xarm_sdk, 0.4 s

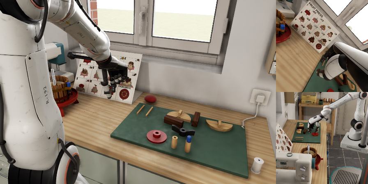R 482 310 180, 8 -3 -100, 86 51 5, 17, tips 21 39 176, 22 94 178, 9 62 105, -14 57 94, -30 56 84. Base. Camera -46 -375 582, 65 63 -42, 71 -71 3
arm.set_servo_cartesian([481.7, 310.1, 180.0, 176.9, 3.8, 120.2])
arm.set_gripper_position(108)
arm.move_thumb(21.1, 39.4, 176.4)
arm.move_index(21.5, 94.3, 178.1)
arm.move_middle(9.0, 61.6, 105.2)
arm.move_ring(-13.8, 57.0, 93.8)
arm.move_little(-30.2, 55.7, 84.5)
base.move(0.0, 0.0, 0.0)

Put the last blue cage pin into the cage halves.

arm.set_servo_cartesian([506.2, 213.9, 170.9, 177.1, 4.3, 120.1])
arm.set_gripper_position(106)
arm.move_thumb(21.2, 39.3, 176.3)
arm.move_index(21.4, 92.6, 178.1)
arm.move_middle(8.7, 61.2, 104.6)
arm.move_ring(-13.9, 57.0, 94.0)
arm.move_little(-29.8, 55.7, 84.5)
base.move(0.0, -0.1, 0.0)
